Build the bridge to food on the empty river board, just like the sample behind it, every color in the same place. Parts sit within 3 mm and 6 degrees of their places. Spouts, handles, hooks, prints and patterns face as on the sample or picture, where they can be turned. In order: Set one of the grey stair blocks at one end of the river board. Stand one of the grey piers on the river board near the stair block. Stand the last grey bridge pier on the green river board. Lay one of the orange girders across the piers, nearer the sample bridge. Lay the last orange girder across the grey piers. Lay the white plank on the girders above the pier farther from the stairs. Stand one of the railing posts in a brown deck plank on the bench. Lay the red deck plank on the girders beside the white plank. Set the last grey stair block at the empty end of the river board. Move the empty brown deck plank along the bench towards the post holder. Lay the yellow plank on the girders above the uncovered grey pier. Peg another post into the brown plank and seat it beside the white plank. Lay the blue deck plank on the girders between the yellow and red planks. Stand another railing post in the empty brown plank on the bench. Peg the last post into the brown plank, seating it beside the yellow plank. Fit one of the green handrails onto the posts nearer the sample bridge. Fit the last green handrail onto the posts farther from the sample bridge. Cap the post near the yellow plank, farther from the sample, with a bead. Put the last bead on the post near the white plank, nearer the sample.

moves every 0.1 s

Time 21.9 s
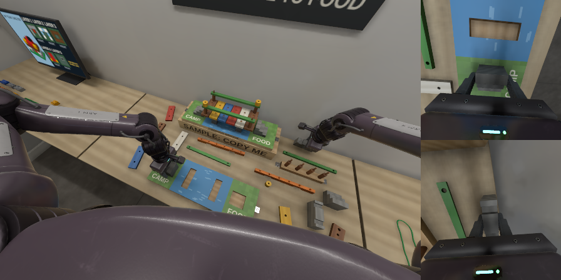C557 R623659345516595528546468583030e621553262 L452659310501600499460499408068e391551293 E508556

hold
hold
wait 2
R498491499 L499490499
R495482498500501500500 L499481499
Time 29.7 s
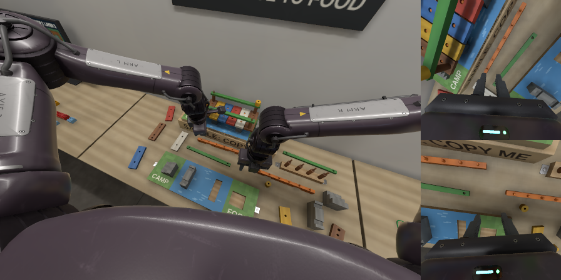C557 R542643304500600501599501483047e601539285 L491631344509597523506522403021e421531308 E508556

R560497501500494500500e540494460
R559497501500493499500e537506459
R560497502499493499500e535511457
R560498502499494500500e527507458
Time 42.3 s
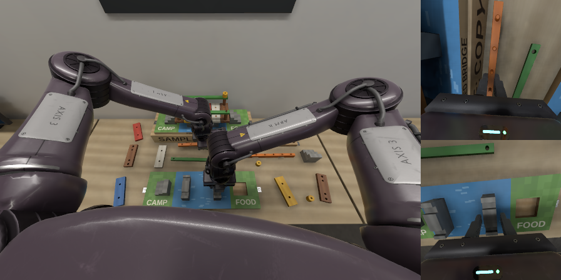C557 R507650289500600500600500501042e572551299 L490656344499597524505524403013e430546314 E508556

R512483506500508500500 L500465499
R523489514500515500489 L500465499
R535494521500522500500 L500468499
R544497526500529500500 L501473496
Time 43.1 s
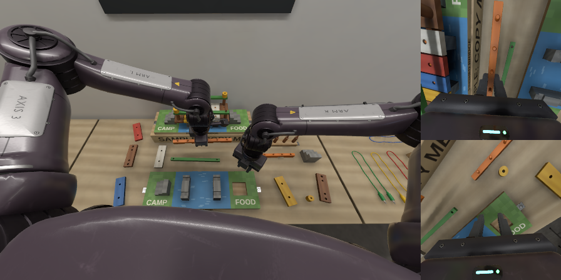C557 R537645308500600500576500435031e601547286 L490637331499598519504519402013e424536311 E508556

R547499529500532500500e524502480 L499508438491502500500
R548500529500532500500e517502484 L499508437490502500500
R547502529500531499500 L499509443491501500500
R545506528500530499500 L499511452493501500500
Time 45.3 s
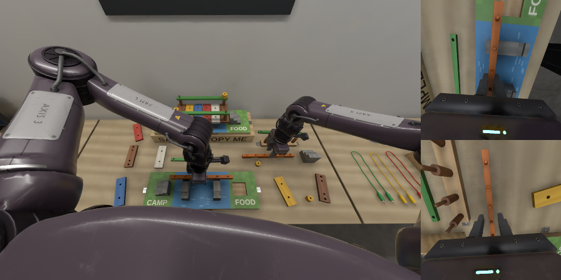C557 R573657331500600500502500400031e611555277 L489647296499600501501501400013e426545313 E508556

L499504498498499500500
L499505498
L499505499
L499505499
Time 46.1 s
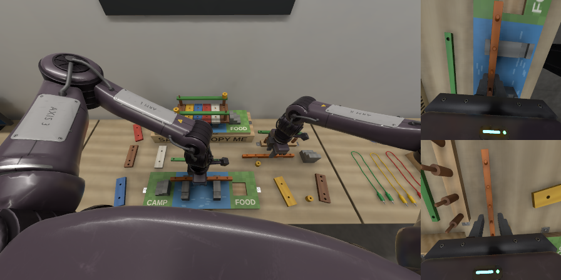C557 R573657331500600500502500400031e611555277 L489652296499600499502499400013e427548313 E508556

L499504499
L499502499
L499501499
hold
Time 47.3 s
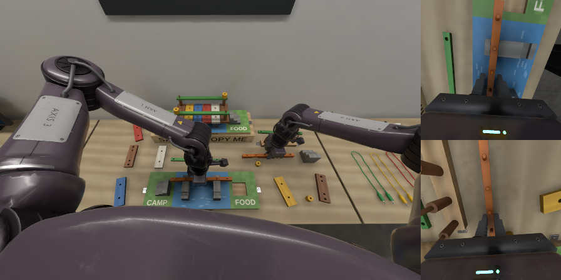C557 R573666331500600500502500400014e609559278 L489654296500600499502499400026e427549313 E508556

hold
hold
R499498499 L499498499
R498491498 L499489499
R494482496e501490500 L499481500
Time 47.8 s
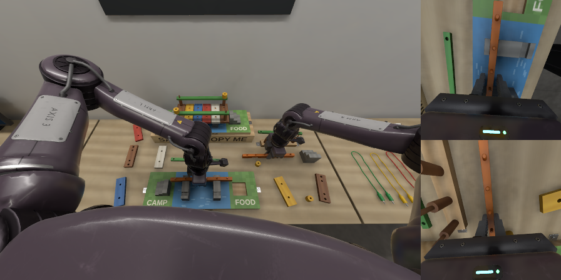C557 R573664331500600500502500400013e609558278 L489652295500600499502499400026e426548313 E508556

R485474490e502487500 L497477501500498500500e494484497
R474469483e501488500 L492479503500494500532
R465465479e498487502 L480485511500484500500
R459465476 L466492520500474501500
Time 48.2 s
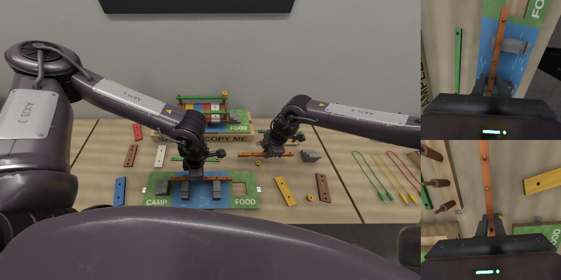C557 R562651325500600500502500400013e610552277 L485642298500600499514499401026e419542311 E508556

R454468475e487482512 L455497527500465501500
R452474472e479471517 L450501530500460500500
R451482470e476478519 L448507531501459500500
R449490468e471490522 L449514531501459500500
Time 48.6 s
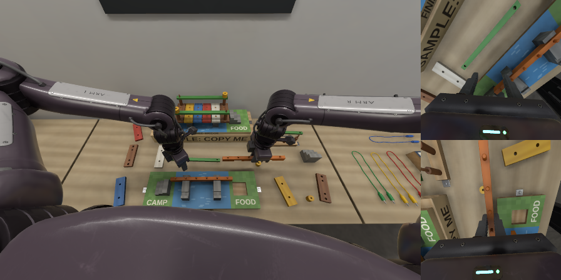C557 R542639313500600500502500400013e603542283 L465643312500600499566499425058e399543299 E508556

R449497468e464491524 L452522529500460501500
R448499469e458494525 L455526529500462501500
R448501469e457501523 L458526526501465501500
R448502468 L462523523501469500500
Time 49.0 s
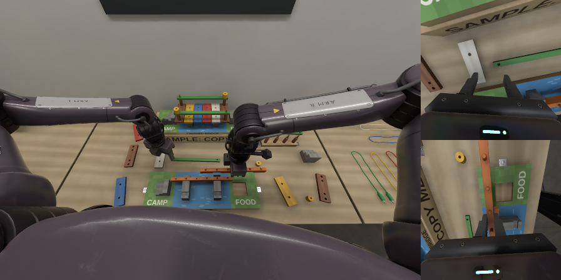C557 R519639299500600500502500400013e586540294 L444654324500600499597500475058e389549291 E508556

R449504468500501500500 L472517517501477500500
R450506468 L483510511501485500500
R456509471e450510510 L493504505501493500500
R462511476e451499504
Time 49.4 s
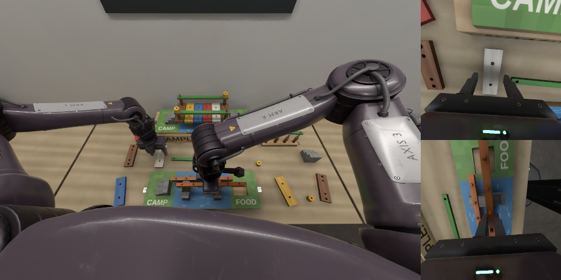C557 R498642285501600500501500400013e563544300 L435660330501600500600499500058e387552288 E508556

R475513484e465498501
R488512491 L501499498
R497507496 L501499499500500501500
hold
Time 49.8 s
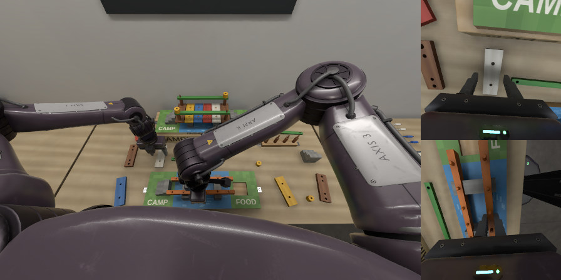C557 R490647281501600500501500400013e553545301 L435660330500600500600500500058e388552289 E508556

hold
hold
R500499499
hold
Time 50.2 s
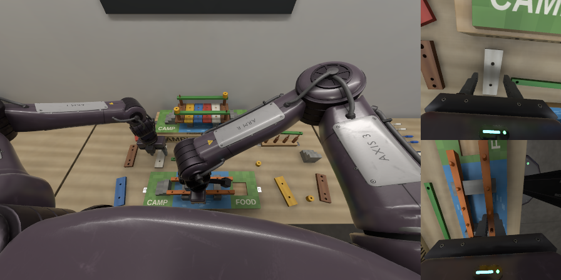C557 R490647281501600500501500400013e552545301 L435660330500600500600500500058e387552289 E508556

L502498498
R503500499 L503498498
hold
hold
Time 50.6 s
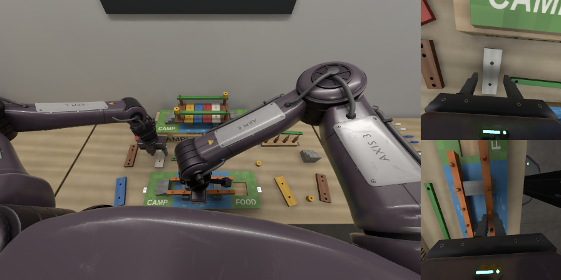C557 R490647281501600500501500400013e553545301 L436660330500600500600500500058e387552289 E508556

hold
hold
R500501499
R501503499
R501504499
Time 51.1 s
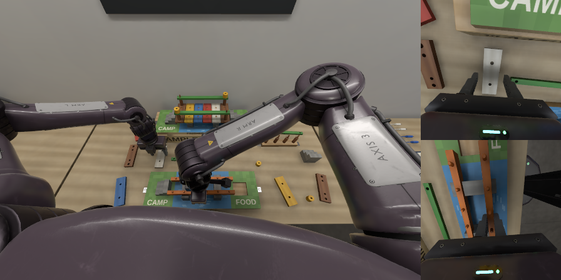C557 R490648281501600500501500400013e553546301 L436660330500600500600500500058e387552289 E508556

R501505499
R501505499
R501505499
R500505499
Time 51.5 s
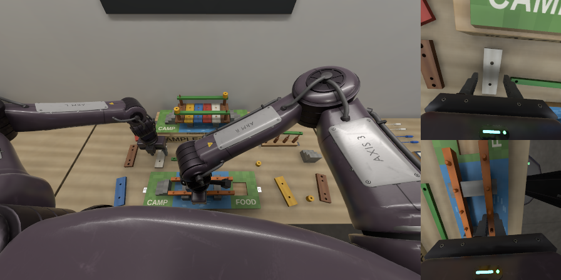C557 R490651281501600500501500400013e552547301 L436660330500600500600500500058e387552289 E508556

R500505499
R501505499
R501504499
R501502499
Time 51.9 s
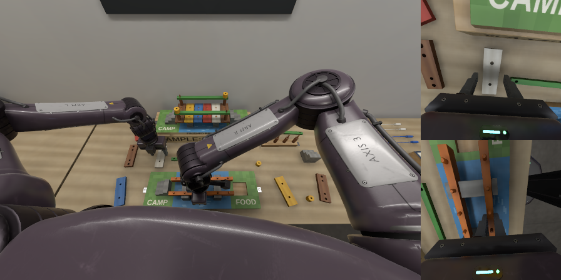C557 R490653281501600500501500400013e552549301 L436660330500600500600500500058e387552289 E508556

hold
R501500499
hold
R501500499500500500513 L501500499
L501505498
L501511498
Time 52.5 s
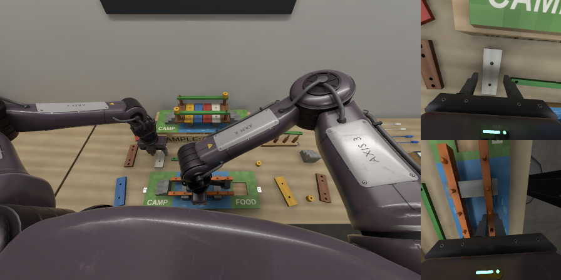C557 R490653281500600500501500400013e552549301 L436661330500600500600500500058e388552289 E508556

L500513498
L501511499500500500460
L501506499500500500460
L501501499500500500460
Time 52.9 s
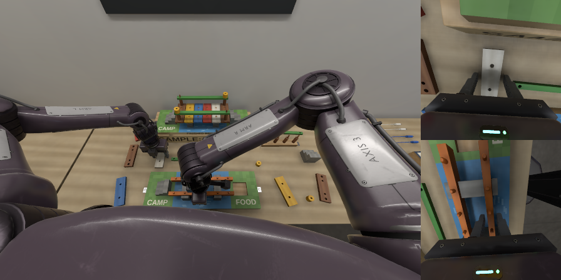C557 R490653281500600500501500400026e552549301 L436665330500600499600500500058e389554290 E508556

hold
L500499499500500500460
L500499499501500500490
R501498499 L501497499501500500490
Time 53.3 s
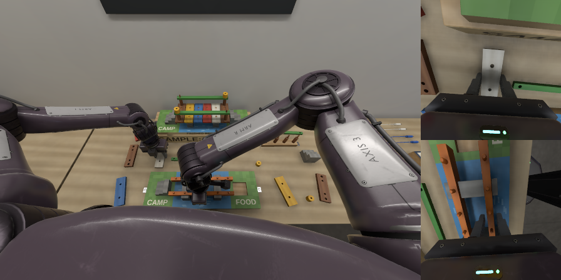C557 R490653281500600500501500400026e552549301 L436666330500600500600500500040e389554290 E508556

R501490499 L503491498500500500490
R501481499 L506483496
R502478499 L516475490
R506479501500500500507 L527470484
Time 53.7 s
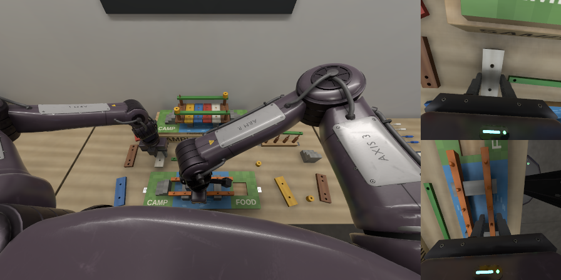C557 R490648281500600500501500400026e554546301 L438661328500600500600500500040e388552289 E508556

R517484508500499500500 L535467480e509487509
R531490517e532486497 L540466476e513487512
R543494524500499500500 L544470474e518489517
R550497527 L547476473e524489522
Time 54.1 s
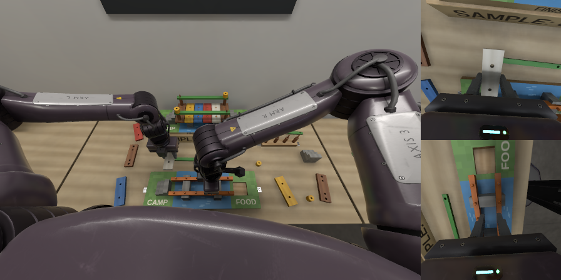C557 R503641289500600500503500400033e568539299 L456645318500600500600500500040e393546294 E508556

R553499528500498500500 L549485471
R553500529 L551492469
R553500529500499500500 L552497468e548498529
R553499530500499500500 L551499469e555492526
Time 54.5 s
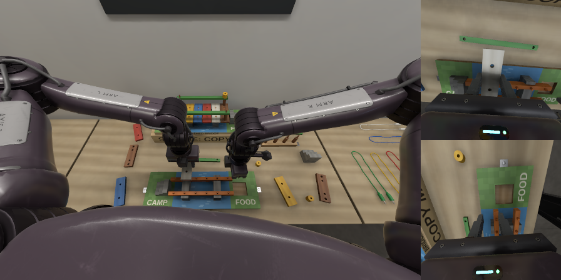C557 R526641302500600499505499400033e589537291 L478641305500600500600500500040e410545307 E508556

R553499529501498499500 L551499470e557494522
R553499528501498499500 L550500470500501500500e559502517
R553499529 L544502473e554506511
R553499530500499500500 L537503477500500499500e545501505
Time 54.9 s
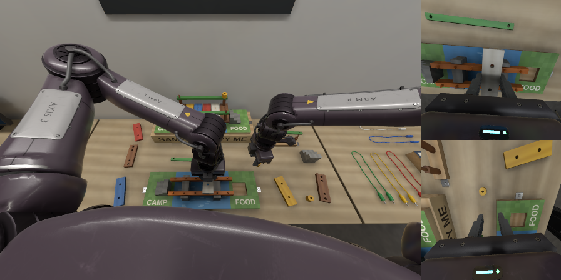C557 R546641314500600500507500400033e603535282 L497641294499600500600501499040e435544315 E508556

R552498530500498500500 L524505484e532497501
R551498530e514508488 L511507492e518497500
R551499530501498499500e511510492 L503505497e508499499
R551499529e507512496
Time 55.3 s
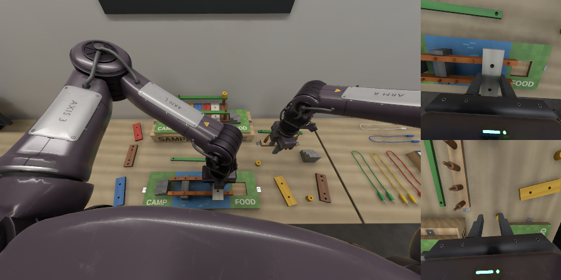C557 R569641328500600500509500400033e610537275 L506643289500600500600500500040e445543315 E508556

R552499529500498499500e503511500
R551499529e496506506
R551499529501499500500e493509510
R549500528501498500500e490512513
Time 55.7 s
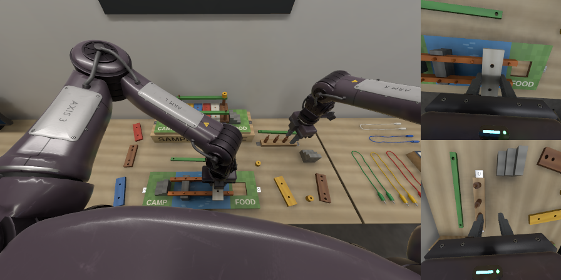C557 R593641341500600500512500401033e610541276 L506644289500600500600500500040e445543315 E508556

R541505523e486514517
R530508518
R516512509
R505514502e494517507
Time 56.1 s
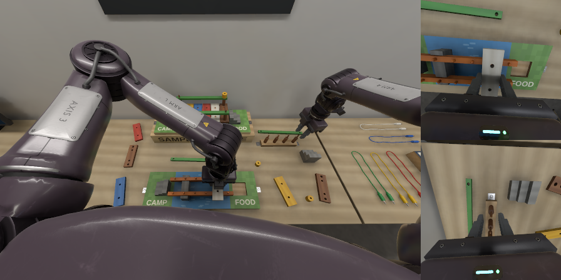C557 R610645351499600500513500401033e605546281 L506644289500600500600500500040e445543315 E508556

R500508499
hold
hold
hold
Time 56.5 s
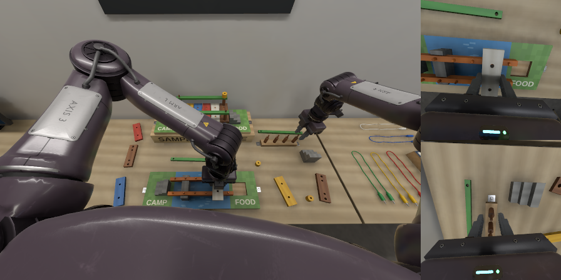C557 R610647351500600500513500401033e606549282 L506644289500600500600500500040e445543315 E508556

hold
hold
R498499499 L498500500
R497498499
hold
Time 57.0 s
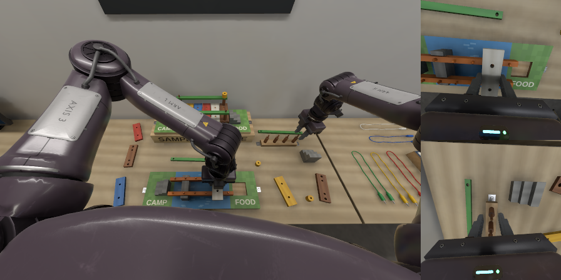C557 R610647351500600500513500401033e605549282 L506644289500600500600500500040e445543315 E508556

hold
R499499498
hold
L499500499
L498502498
L498504497
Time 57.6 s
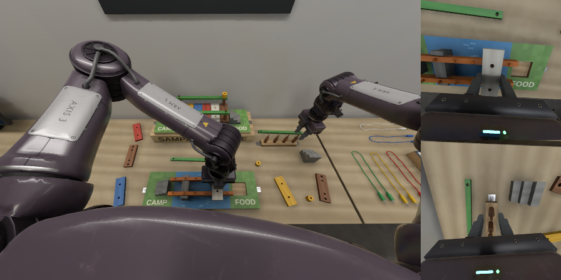C557 R610647351500600500513500401033e605549282 L506644289500600500600500500040e445543315 E508556

L499504498
L499504499
L499504499
L499504499
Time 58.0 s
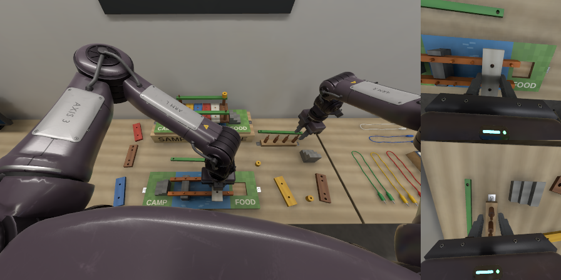C557 R610647351500600500513500401033e606548282 L505646288500600500600500500040e445545315 E508556

L499505499
L499504499
hold
hold
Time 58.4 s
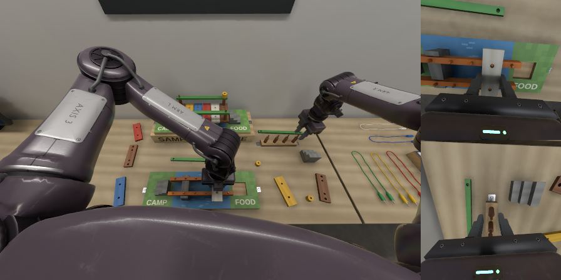C557 R610647351500600500513500401033e606549282 L505648288500600500600500500040e446546315 E508556

R498505498 L499500499500500499513
R497511497
R498515498
R499515499
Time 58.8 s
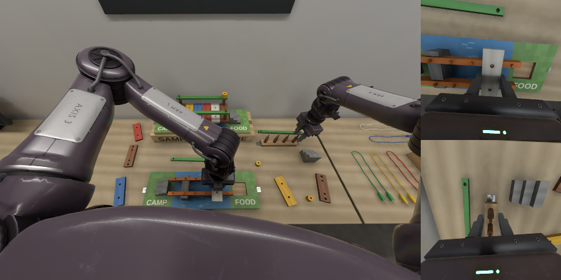C557 R610652351500600500513500401033e605551282 L505648288501600500600499499042e445546315 E508556

R498514498
R499511499500500499467
R499506499
hold
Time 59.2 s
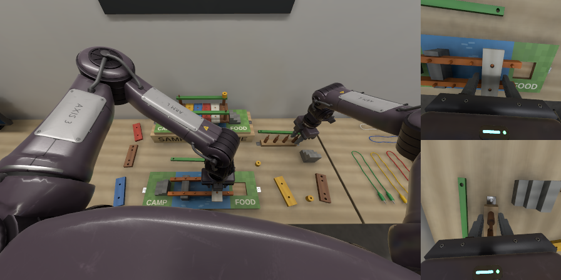C557 R610657351501600500513500401033e604554283 L505648288501600500600499499053e445546315 E508556

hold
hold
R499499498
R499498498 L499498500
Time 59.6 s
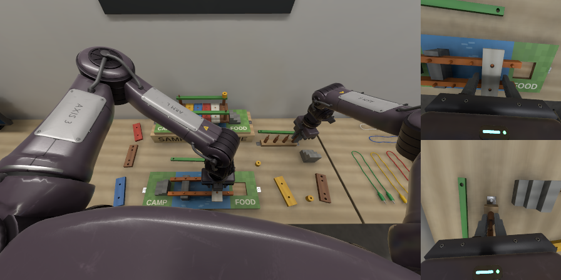C557 R610657351501600500513500401015e604554283 L505648288501600500600499499053e445546315 E508556

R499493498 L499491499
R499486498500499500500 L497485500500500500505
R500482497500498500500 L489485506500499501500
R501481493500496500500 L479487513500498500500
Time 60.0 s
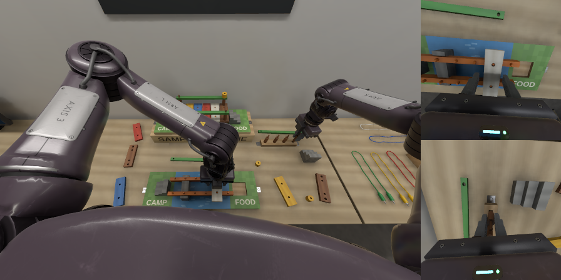C557 R610653350500600500515500401015e605551282 L503643290500600500600500500053e442543315 E508556

R505479482500490500500 L467492523500497500500
R510477470500482500500 L456496530500496500500
R515475460500476500500 L452497533500495500500e446493486
R518476453500472500500e529489457 L450498534500495500500e448493481
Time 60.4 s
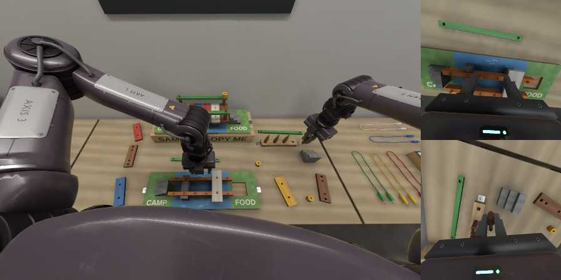C557 R615643339501600500539500408015e616544269 L486641302501600499600499506058e420539310 E508556

R519481451500470500500 L449498536501495500500
R519491451499470500500 L449498536501495501500
R517507455499471500500 L450498536500495501500
R516523458500472500500 L450499536500494500500
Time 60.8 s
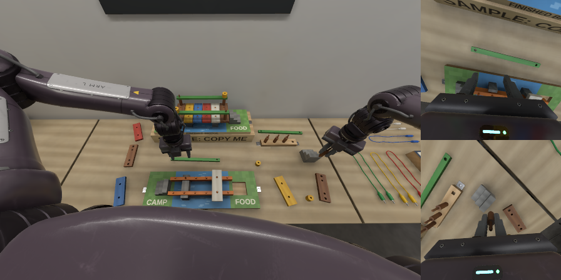C557 R622639321500600501572500431015e626543249 L467640317500600500599500513058e400538300 E508556

R515529462500476500500e509519470 L449499536500494500500e475500480
R512528468500480500500e506519477 L449498536501495501500e481499483
R508523479500487500500 L450498535501495501500e486502487
R504516490500493500500 L449499535500495500500e491501491
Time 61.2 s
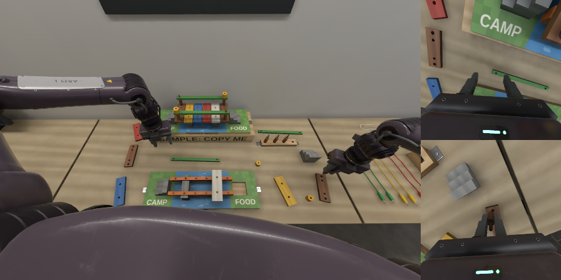C557 R629652305500600501592501460015e629550238 L442640335500600500597500522058e390539292 E508556

R501508496 L449499536500495500500
L450499536501495500500
L450504535501495500500e501510503
L451511534500495501500e506513509
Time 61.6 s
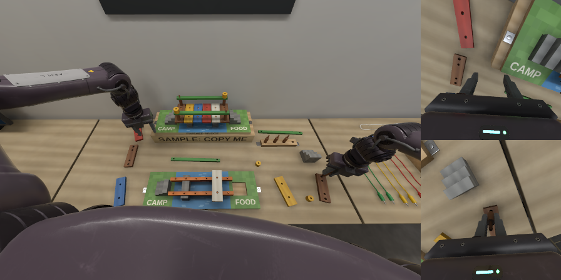C557 R630655304500600500593500462015e630551238 L422640349501600500596499529058e388541289 E508556

L455521532500495501500e511519515
L459529530501496500500
L462533526501496500500
L467530524501496501500e524527522
